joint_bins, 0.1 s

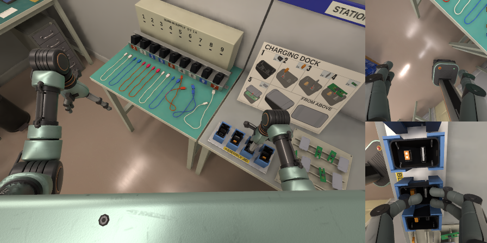R joints 1 14 86 14 -87 33, 418 -330 860, 0 0 -100, 83 -56 0, 13, tips 0 -16 130, 12 14 131, -12 14 130. L joints 21 22 93 22 -114 91, 506 360 1050, 0 0 -100, 0 -100 0, 126, tips 0 75 145, 12 -74 147, -12 -74 147. Torso joints 902. Base. Camera 118 -1 1645, 47 -1 -88, -1 -100 0

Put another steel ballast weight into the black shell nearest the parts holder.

123 136 134 136 127 129 27 128 128 128 128 128 128 128 128 128 128 128 128 128 128 128 255 128 128 128 128 128 128 128 128 128 128 128 128 128
